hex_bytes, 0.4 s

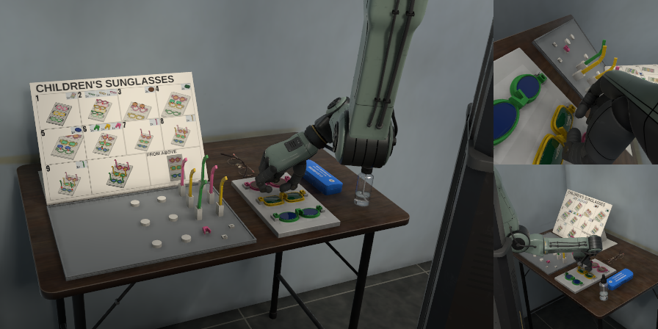R 111 686 1291, -20 95 23, -92 -10 -38, 9, tips 22 36 129, 23 77 131, 8 52 89, -13 49 79. Base. Camera 722, 3 43 90, 100 -6 0

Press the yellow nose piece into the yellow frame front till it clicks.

82080489880A8057FEEB8800800800800800800800800800800800800800800800
